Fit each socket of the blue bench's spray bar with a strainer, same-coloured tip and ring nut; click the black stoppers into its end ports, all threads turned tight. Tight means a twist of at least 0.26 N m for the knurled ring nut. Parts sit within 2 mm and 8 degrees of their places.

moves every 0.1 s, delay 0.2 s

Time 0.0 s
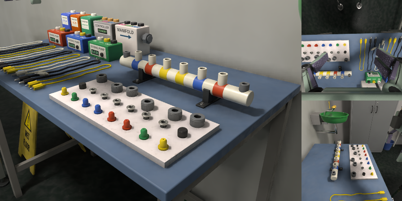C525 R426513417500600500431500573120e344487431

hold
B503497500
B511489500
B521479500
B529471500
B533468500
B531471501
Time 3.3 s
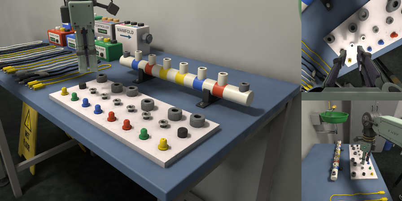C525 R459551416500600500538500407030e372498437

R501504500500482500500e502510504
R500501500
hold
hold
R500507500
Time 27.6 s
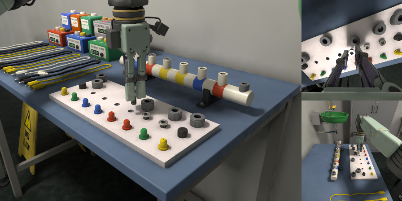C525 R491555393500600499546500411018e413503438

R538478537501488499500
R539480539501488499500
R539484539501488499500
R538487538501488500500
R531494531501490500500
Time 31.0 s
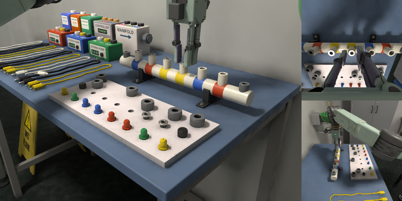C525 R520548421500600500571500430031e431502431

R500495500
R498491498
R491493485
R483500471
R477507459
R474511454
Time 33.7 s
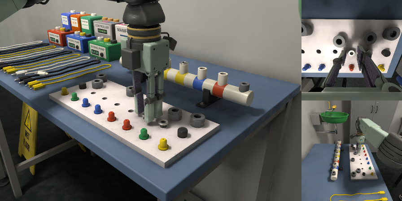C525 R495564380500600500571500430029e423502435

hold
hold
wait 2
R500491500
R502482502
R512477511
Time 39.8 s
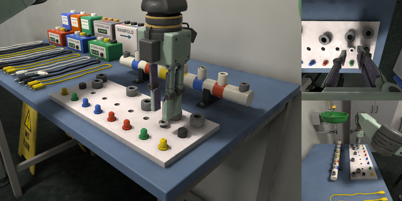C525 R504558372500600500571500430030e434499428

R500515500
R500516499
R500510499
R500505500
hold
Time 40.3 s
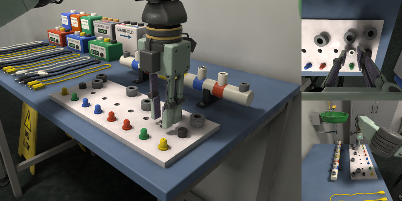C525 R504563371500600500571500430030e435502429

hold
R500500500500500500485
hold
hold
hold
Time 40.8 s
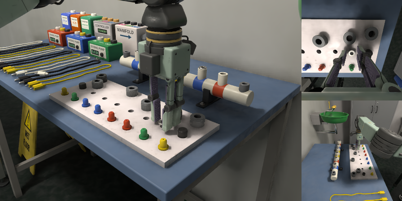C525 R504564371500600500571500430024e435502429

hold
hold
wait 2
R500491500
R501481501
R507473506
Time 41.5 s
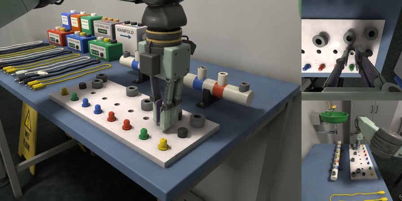C525 R504564371500600500571500430018e434501429

R515471512
R523473519
R530475525
R535478529
R536483530
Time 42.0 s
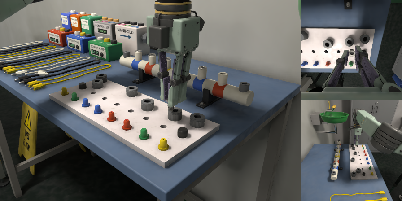C525 R510551376500600500571500430018e435498427

R537486532
R537490531
R536493530
R534497529
R527500523
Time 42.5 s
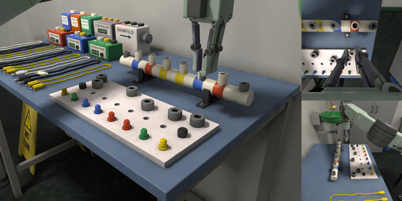C525 R530542392499600499571500430018e447498418

R519502516
R510502508
hold
hold
hold
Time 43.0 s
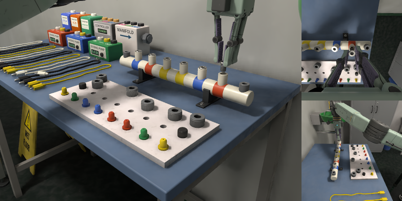C525 R540542401499600499571500430018e453500413

hold
R500502500
R500503500
R500505500
R500505500
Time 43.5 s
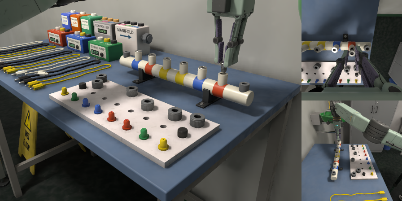C525 R540542401500600500571500430018e453500414

R500506500
R500506500
R500506500
R500506500
R500506500
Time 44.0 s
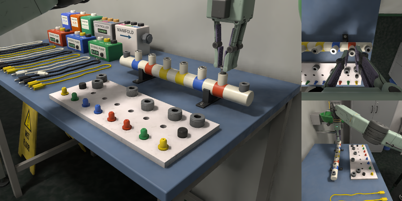C525 R540545401500600500571500430018e453501414

R500506500
R500505500
hold
hold
hold
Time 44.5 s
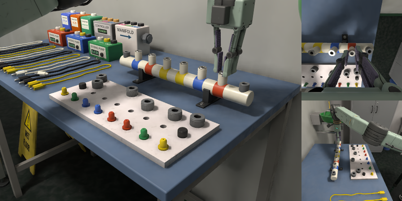C525 R540548401500600500571500430018e453502415

R500500500500500500512
hold
hold
hold
hold
hold
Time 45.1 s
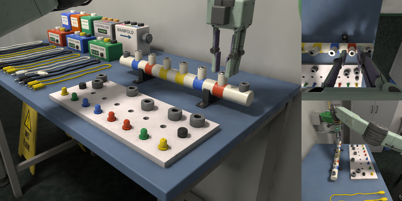C525 R540548401500600500571500430030e453502415

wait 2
R500495500
R498491499
R487493492
R473499485500500500493
R463504479e472498523
R458507476
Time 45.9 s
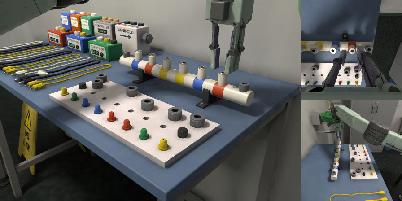C525 R539546400500600500571500430030e451501416

R457510475
R455511474
R455511474
R456511475
R456512475
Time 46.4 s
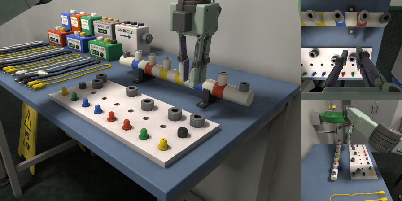C525 R515550387501600500571500430023e434499428

R456512475
R458512476
R461512477e484502507
R469509482e489503505
R480506488
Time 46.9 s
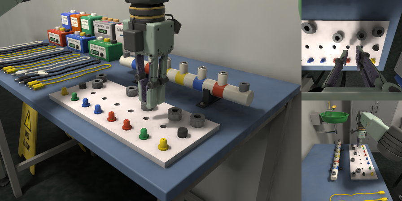C525 R493556375501600500571500430023e423498433

R490503494
hold
hold
R500501500
R500502500
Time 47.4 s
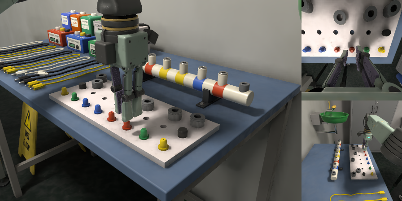C525 R486558371500600500571500430023e421498434

R500508500
R500515500
R500516499
R500511499
R500505500
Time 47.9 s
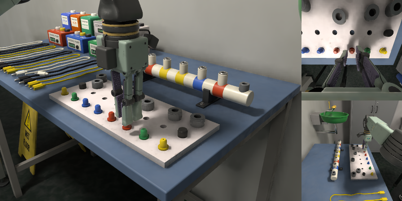C525 R486561371500600500571500430023e421500434

hold
hold
R500500500500500500486
hold
hold
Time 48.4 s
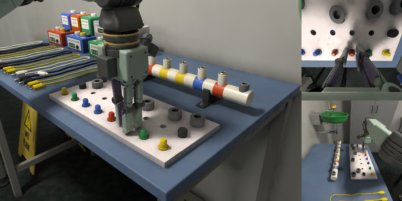C525 R486564371500600500571500430023e422501435

hold
hold
hold
hold
hold
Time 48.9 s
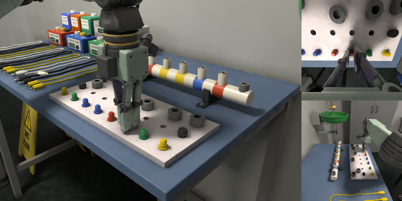C525 R486564371500600500571500430011e422501435

R500494500
R502488501
R513485507
R526485515
R536484521
R540483523
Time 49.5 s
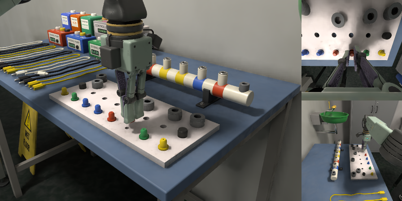C525 R489560372500600500571500430011e422499434

R543483525
R543483525
R543484525
R544483525
R544485525
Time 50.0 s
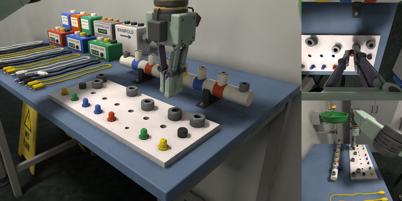C525 R510551384499600499571500430011e431498430

R544486525
R543489524
R541491523
R533496519
R522499513
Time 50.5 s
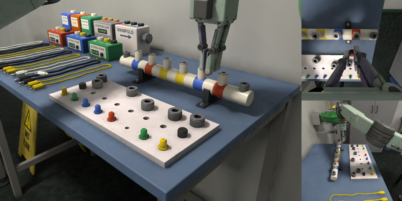C525 R534543397499600499571500430011e448499418

R511501507
R504501503
hold
hold
hold
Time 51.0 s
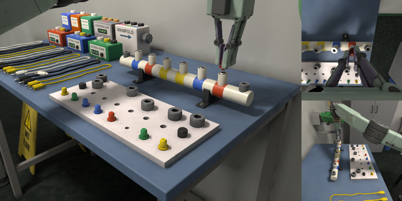C525 R540543401500600500571500430011e453500414

R500501499
R500503499
R500505499
R500506500
R500506500
R500504500
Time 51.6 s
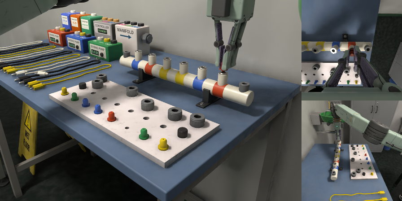C525 R540545401500600500571500430011e453501414

R500502500
hold
hold
R500500500500500500512
hold
hold
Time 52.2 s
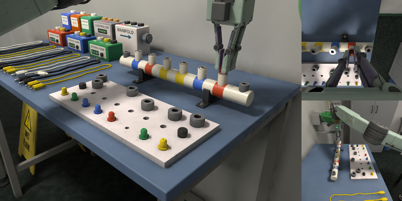C525 R540546401500600500571500430011e453501415

R500500500
hold
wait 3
R500491500
R499482500
R494471499
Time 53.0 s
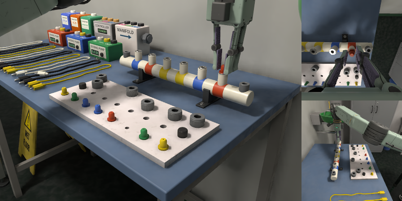C525 R540546401500600500571500430023e453501414

R487467497
R474468495
R461474493
R453487492e462490525
R449498491e458495527
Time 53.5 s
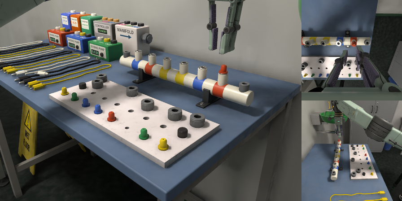C525 R533532399500600500571500430023e445493417

R448509490e458500526
R450515491
R450520490
R452522491
R452524491
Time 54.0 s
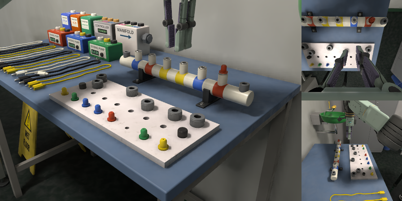C525 R507533395501600501571500430023e424492430

R452526491
R455528491
R457530492
R458530492
R462529493e472516509
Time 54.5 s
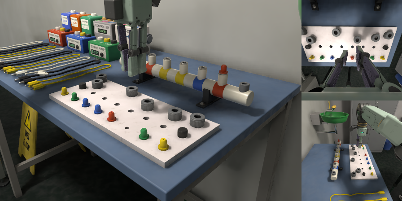C525 R486544391501600500571500430023e408495436

R470524494
R481517496
R490509498
hold
hold
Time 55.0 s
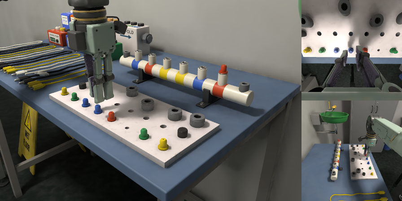C525 R469557388500600500571500430023e395501440

hold
R500508500
R500516500
R500517500
R500511500
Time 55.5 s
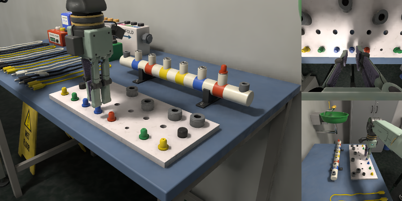C525 R468561388500600500571500430023e395503441

R500505500
hold
hold
R500500500500500500486
hold
hold
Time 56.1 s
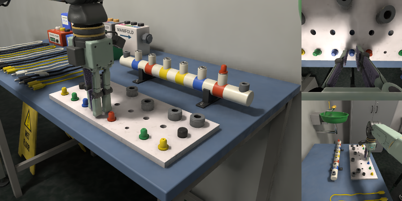C525 R468564388500600500571500430023e395504441

hold
hold
hold
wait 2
R500494500
R502488501
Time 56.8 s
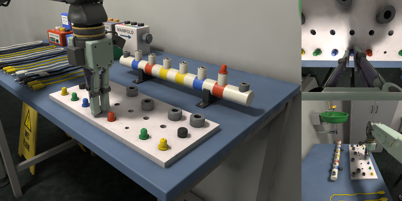C525 R468564388500600500571500430011e395504441

R515485506
R529485511
R540485515
R546483518
R548482519
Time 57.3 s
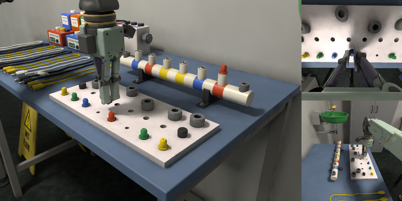C525 R478557392500600500571500430011e402501440

R550482519e537498492
R550484518
R549485518
R549485519
R551486520
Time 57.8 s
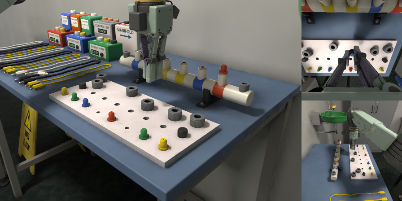C525 R503549401499600499571500430011e420499435

R549489519
R547491518
R536496514
R525499510
R513501505
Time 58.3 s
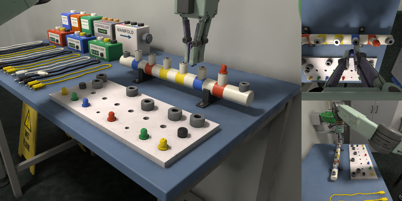C525 R527543410499600499571500430011e440500425

R505501502
hold
hold
hold
R500501500
R500502500
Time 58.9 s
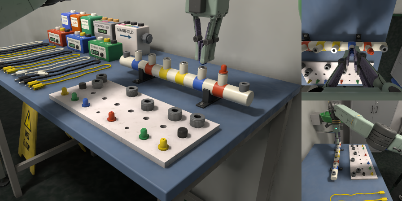C525 R530543411500600500571500430011e442500423

R500505500
R500506500
R500506500
R500504500
hold
hold
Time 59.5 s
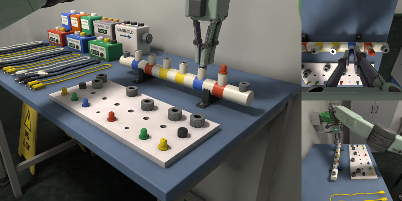C525 R530546411500600500571500430011e442501424

hold
R500500500500500500512
hold
hold
hold
hold
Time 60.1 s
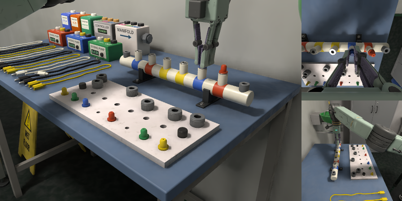C525 R530546411500600500571500430015e442501424

hold
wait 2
R500492500
R499484498
R494482486
R488489472
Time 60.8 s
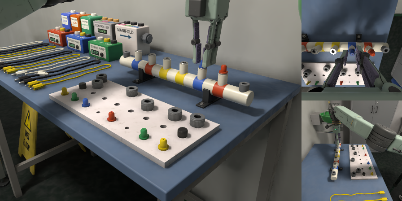C525 R530544411500600500571500430023e442501424

R482498461
R480506455
R479512452
R479515453
R479518452e500504502
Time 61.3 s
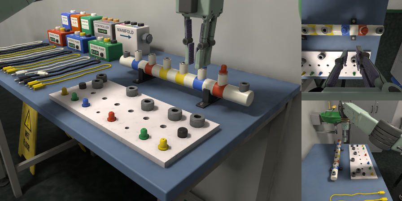C525 R521543392500600501571500430023e438496424

R480518453
R480519454
R480519454
R480519455
R482517458e513510495
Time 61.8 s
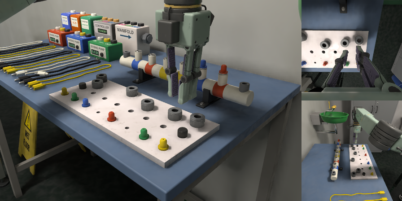C525 R511551370500600500571500430023e439497424

R486513467e515518497
R490509477e512516498
R495505489
hold
R500500500
